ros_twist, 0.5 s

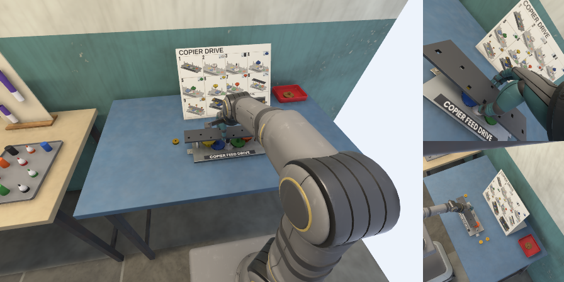R 497 30 102, -1 1 -100, 100 -1 -1, 53, tips 13 8 105, 20 73 105, 6 73 105. Base. Head -9 47. Camera 18 146 573, 68 -11 -73, -16 -99 0

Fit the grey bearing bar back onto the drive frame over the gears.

twist: {linear: {x: 0.031, y: -0.033, z: -0.009}, angular: {x: 0.00, y: 0.00, z: 0.00}}
gripper: {position: 0.038}
thumb: {thumb_x: 0.000, thumb_y: 0.000, thumb_z: 0.000}
index: {index_x: 0.000, index_y: 0.000, index_z: 0.000}
middle: {middle_x: 0.000, middle_y: 0.000, middle_z: 0.000}
cmd_vel: {linear: {x: 0.000, y: 0.000}, angular: {z: 0.000}}
head: {pan: 0.00, tilt: 0.00}
